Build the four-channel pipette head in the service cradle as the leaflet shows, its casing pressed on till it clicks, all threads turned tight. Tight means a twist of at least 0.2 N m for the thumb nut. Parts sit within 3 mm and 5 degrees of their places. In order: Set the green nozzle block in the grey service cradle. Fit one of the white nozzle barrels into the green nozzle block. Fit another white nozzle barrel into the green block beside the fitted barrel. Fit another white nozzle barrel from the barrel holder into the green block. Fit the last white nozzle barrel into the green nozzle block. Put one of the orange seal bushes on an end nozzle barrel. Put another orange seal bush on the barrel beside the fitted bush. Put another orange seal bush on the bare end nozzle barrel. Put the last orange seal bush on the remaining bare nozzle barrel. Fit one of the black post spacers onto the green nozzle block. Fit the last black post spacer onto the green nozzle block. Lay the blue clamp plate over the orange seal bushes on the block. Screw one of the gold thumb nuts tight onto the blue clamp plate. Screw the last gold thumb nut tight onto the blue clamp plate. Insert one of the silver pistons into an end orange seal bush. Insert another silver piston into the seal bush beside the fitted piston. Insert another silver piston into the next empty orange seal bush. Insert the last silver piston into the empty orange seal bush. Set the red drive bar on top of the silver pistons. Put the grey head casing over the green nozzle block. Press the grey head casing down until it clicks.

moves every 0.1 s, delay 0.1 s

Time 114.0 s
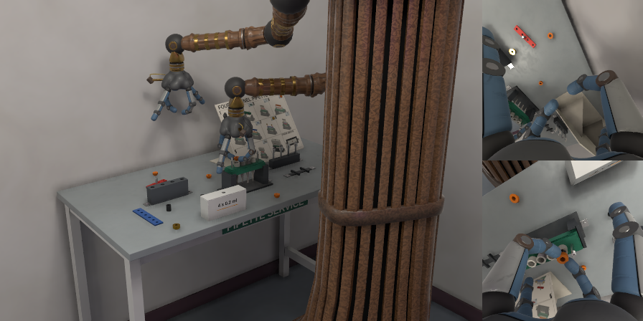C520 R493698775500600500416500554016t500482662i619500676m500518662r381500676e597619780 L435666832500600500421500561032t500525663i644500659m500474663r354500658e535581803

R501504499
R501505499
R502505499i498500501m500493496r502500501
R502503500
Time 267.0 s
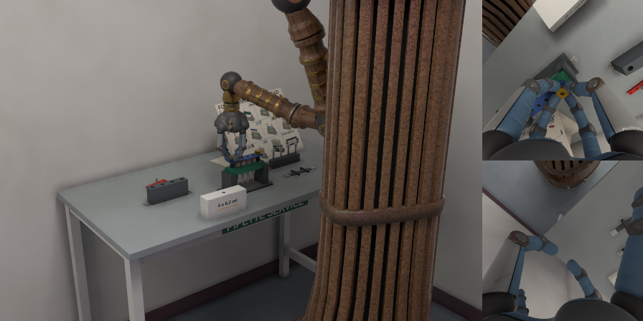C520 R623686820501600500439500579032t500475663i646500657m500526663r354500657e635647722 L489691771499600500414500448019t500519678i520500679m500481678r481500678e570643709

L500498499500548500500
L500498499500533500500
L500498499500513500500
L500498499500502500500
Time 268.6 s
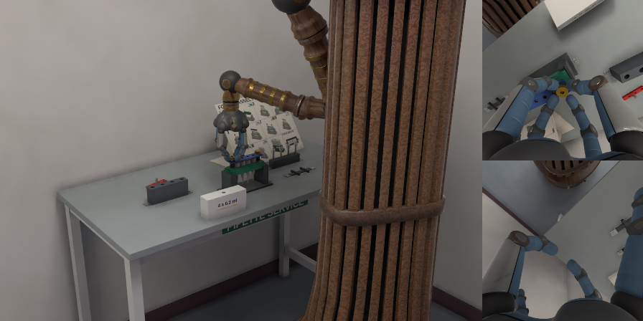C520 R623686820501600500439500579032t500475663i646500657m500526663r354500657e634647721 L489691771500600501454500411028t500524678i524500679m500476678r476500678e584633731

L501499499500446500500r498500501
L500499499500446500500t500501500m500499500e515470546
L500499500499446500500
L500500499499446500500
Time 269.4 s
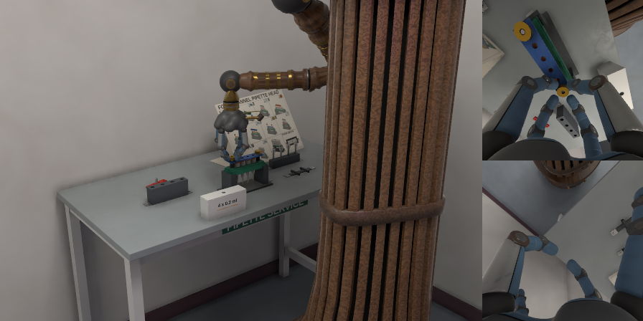C520 R623686820501600500439500579032t500475663i646500657m500526663r354500657e634647721 L489690771500600501588500452031t500525679i525500679m500475679r475500679e592606768

L500500499500448500500
L500500499499446500500
L500499499499446500500
L500499500500446500500
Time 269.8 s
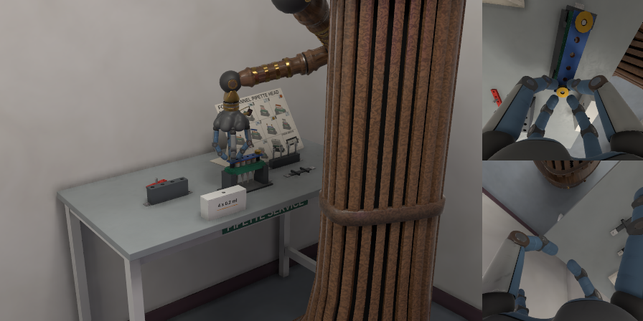C520 R623686821501600500439500579032t500475663i646500657m500526663r354500657e634647721 L489690771500600500595500530031t500525679i525500679m500475679r475500679e586588786

L500499499500446500500
L500499499500446500500
L500499499500446500500
L500499499499446500500
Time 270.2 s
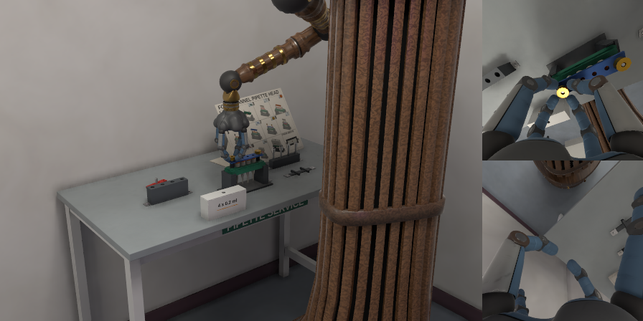C520 R623686820501600500439500579032t500475663i646500657m500526663r354500657e634647721 L489690771500600501543499590031t500525679i525500679m500474679r475500679e575570800

L501499499499446500500
L501499499500446500500
L500499499500446500500
L500500499500446500500
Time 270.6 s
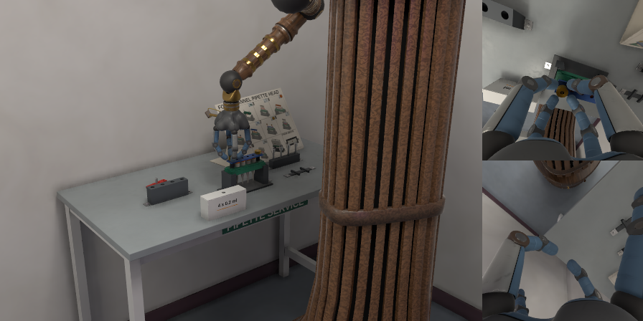C520 R623686820500600500439500579032t500475663i646500657m500526663r354500657e634647721 L489690771500600501463499593031t500525679i525500679m500474679r475500679e558553809

L500500499500446500500
L500500499500449500500e468478505
L500500499500453499500e489492502
L502500499500469499500e499498501
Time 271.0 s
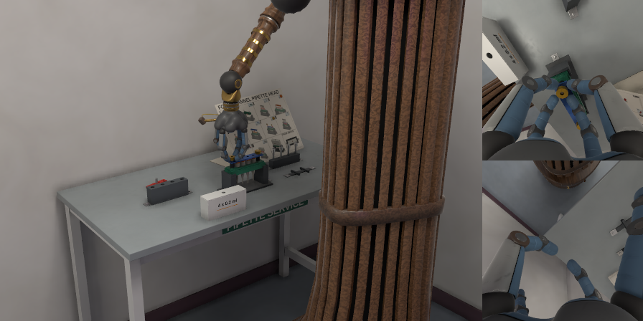C520 R622686820501600500439500579032t500475663i646500657m500526663r354500657e634647721 L488691771500600501408499540031t500525679i525500679m500474679r474500679e545543812

L502499499500488500500
hold
hold
L500501499t500498500i498500500m500502500r502500500e504505499
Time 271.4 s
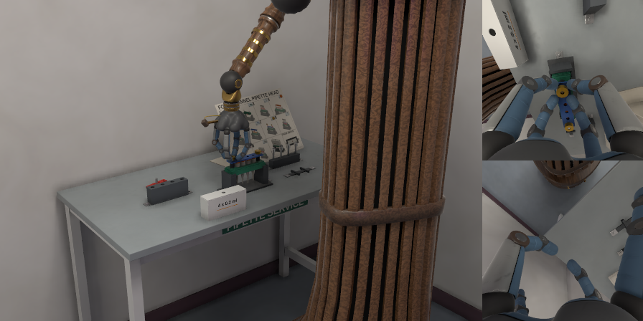C520 R623686820501600500439500579032t500475663i646500657m500526663r354500657e634647721 L489691771500600500405499530031t500525679i525500679m500474679r474500679e545543812

L500502499500502500500t500495500i495500500m500505500r505500500e511508499
L500501499500503500500t500495500i495500500e510507499
L501500499500506500500t500495500i494500500m500505500r505500500
L500499499500514500500t500495500i497500500m500503500r505500500
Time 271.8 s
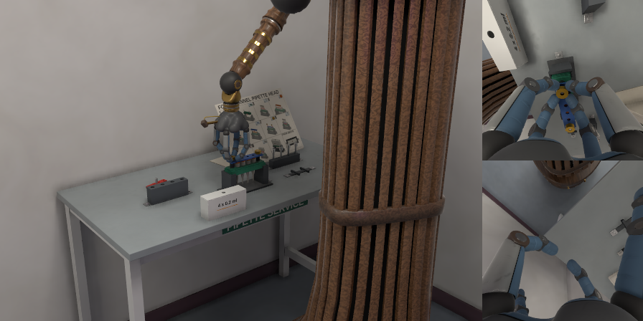C520 R623686820501600500439500579032t500475663i646500657m500526663r354500657e634647721 L489691771500600500406500535023t500521679i522500680m500478679r479500679e549547811

L500499499500525500500t500499499i499500499m500501499r503500500
L501500499500538500500t500496497i492500496m501507496r506500497
L501500499500549501500t500492495i487501493m501513493r511500493
L500500499500554501500t500489494i483501491m501517491r515499491
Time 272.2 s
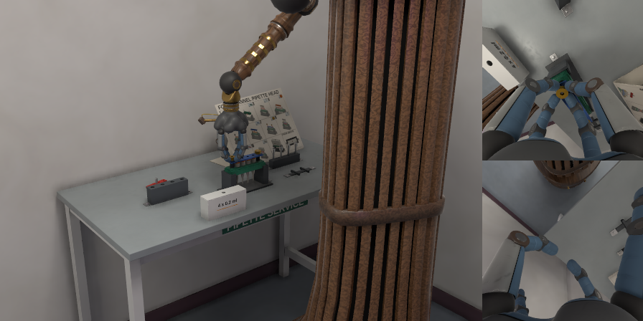C520 R623686820501600500439500579032t500475663i646500657m500526663r354500657e634647721 L489691771500600500438500578021t500520679i521500679m500479679r480500679e562557807

L500499499500554500500
L500499498500554500500i484500492m500515492r514500492
L500499498501554500500
L500499499501554500500
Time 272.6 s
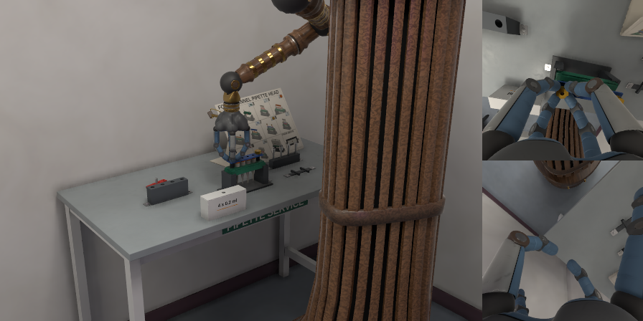C520 R623686820501600500439500579032t500475663i646500657m500526663r354500657e634647721 L489692771500600500515500599019t500519678i520500679m500480679r481500678e579575797

L500499499500554500500
L500499499500554500500
L499499499501554500500
L499499499501554500500
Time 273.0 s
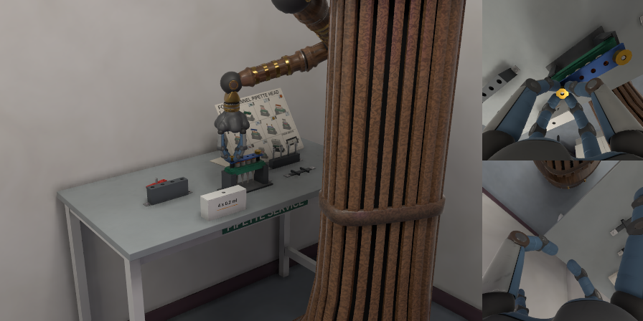C520 R623686820501600500439500579032t500475663i646500657m500526663r354500657e634647721 L489692771499600500583501556019t500519678i520500679m500480679r481500678e589594781

L500499498500554500500
L500499499500554500500e506544453
L499499499500554499500
L499499499500554499500
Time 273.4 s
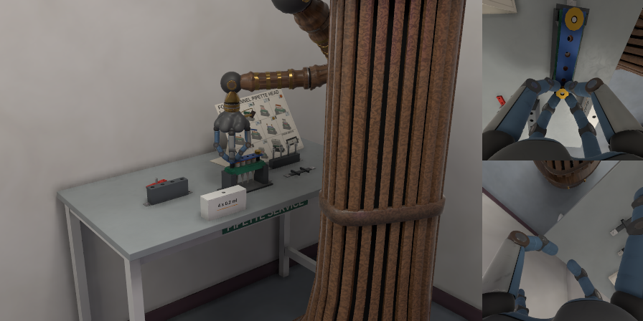C520 R623686820501600500439500579032t500475663i646500657m500526663r354500657e634647721 L489692771499600499597501477019t500519678i520500679m500480679r481500678e592613760

L500500499501554500500
L500499499501555500500
L499499499500555500500
L499499499500554500500
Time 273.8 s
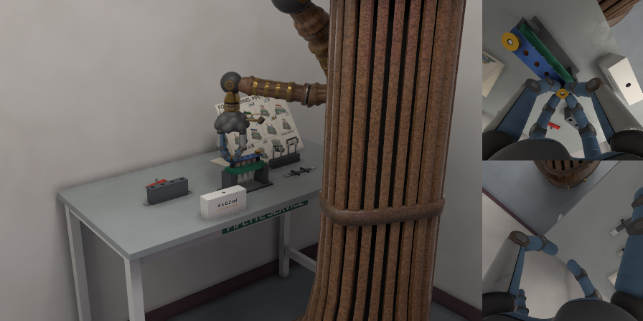C520 R623686820501600500439500579032t500475663i646500657m500526663r354500657e635647722 L489692771499600500549500413019t500519678i520500679m500480679r481500679e588628739

L500499499500554499500e477528454
L500499499500554499500
L499499499500554500500
L500499499500554500500
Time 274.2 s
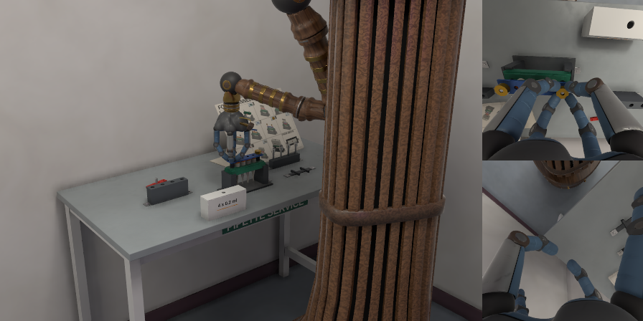C520 R623686820501600500439500579032t500475663i646500657m500526663r354500657e635647722 L489692771499600500469500405019t500519678i520500679m500480679r481500678e579638721

L500499499500554500500e475515468
L500499499500554500500
L500499499500553500500
L500499499500551500500
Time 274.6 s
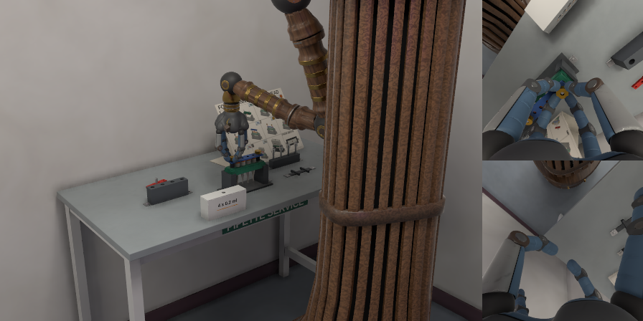C520 R623686820501600500439500579032t500475663i646500657m500526663r354500657e635647722 L489692771499600500410499457019t500519678i520500679m500480679r481500678e570643709

L500499499500548500500
L500499499500533500500
L499499499501514500500t500491496i485507492m501512494r513499493
L499499499501503500500t500490495i484511491m501513493r514499492
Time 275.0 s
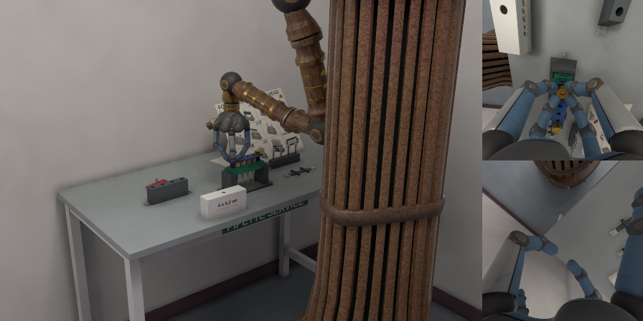C520 R623686820501600500439500579032t500475663i646500657m500526663r354500657e635647722 L489692771500600500400500505020t500519679i520493679m500480679r481501678e566645705

Li483513491
Lt500491495i484507491m500512494r513498493
L500498499501498500500t500496498i493504497m500505498r506499497
L500497498501496500500t500501500i501500500m500499500r499500500e505498507
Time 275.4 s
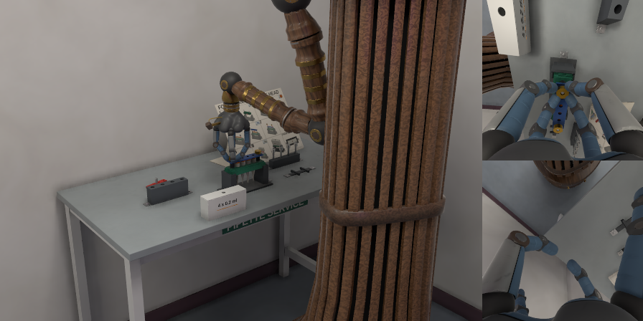C520 R623686820501600500439500579032t500475663i646500657m500526663r354500657e635647722 L489692771500600500400500504020t500520679i521493680m500480679r480500679e566645705

L500496498500488500500t500501500i501500500e513495515
L500496499500479500500t500502500i502500500m500498500r498500500e520491525
L501498499500466501500t500502500i503500500m500498499r498500499e524489530
L501499499500453501500t500504500i505500500m500497500r496500500
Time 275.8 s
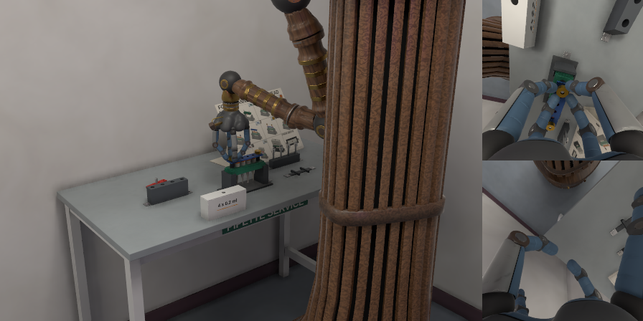C520 R623686820501600500439500579032t500475663i646500657m500526663r354500657e635647722 L489691771500600500404500473025t500522679i522493679m500478679r478500679e574641715

L501499499500447500500m500497500
L500499500500446500500m500498500
L500500500500446501500t500501500i501503500
L500500499500446501500i500505500
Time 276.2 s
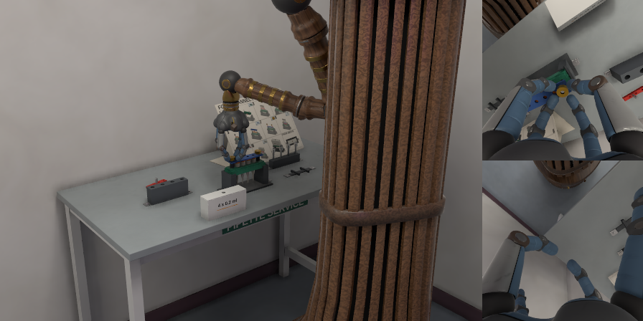C520 R623686820501600500439500579032t500475663i646500657m500526663r354500657e635647722 L489691771500600500454500411030t500525679i526494679m500475679r475500679e584633731

L501499499500446500500i500505499e518472544
L501499499500446500500i500504499
L500499499500446501500i500502500
L500500499500446501500
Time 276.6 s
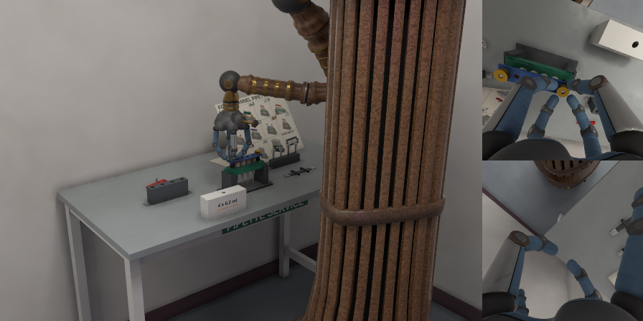C520 R623686820501600500439500579032t500475663i646500657m500526663r354500657e634647721 L489691771500600501534501406031t500525679i526499679m500475679r475500679e591620752

L500499499500450500500e505471537
L500499499499455500500
L500500498499456500500
L501500499500452500500
